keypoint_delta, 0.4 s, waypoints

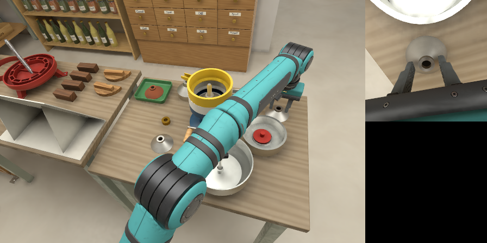R 292 681 582, 0 100 0, -91 0 43, 46. Camera 721, -9 78 62, 99 12 0

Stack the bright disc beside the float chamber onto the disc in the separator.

R500500500458500520541500481
